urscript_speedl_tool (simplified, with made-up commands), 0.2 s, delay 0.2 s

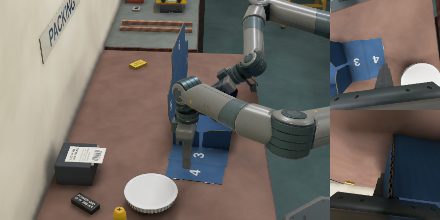R 125 1016 1658, -74 65 14, -19 0 -98, 9. L 64 977 1218, 0 100 0, -20 0 -98, 0. Base. Camera 1041, 0 54 84, 100 0 0

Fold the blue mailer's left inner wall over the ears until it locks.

right: speedl(in_tool([0.000, 0.000, 0.000, 0.00, 0.00, 0.00]), a=5)
right: rq_move(255)
left: speedl(in_tool([0.001, -0.001, 0.032, 0.00, 0.00, 0.00]), a=5)
left: rq_move(254)
set_base([0.000, 0.000, 0.00])
